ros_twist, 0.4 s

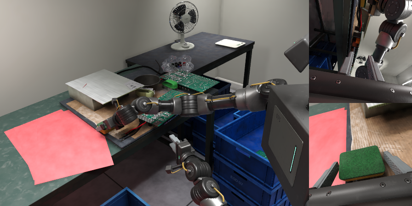R 791 -437 25, 57 -58 -59, -71 -70 0, 110. L 479 -253 42, 41 -91 0, 0 0 100, 33. Camera 497 721 772, 4 -87 -48, -100 -2 -6

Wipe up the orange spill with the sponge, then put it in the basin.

right_twist: {linear: {x: 0.000, y: 0.001, z: -0.001}, angular: {x: 0.00, y: 0.00, z: 0.00}}
right_gripper: {position: 0.073}
left_twist: {linear: {x: 0.000, y: 0.000, z: 0.000}, angular: {x: 0.00, y: 0.00, z: 0.00}}
left_gripper: {position: 0.033}
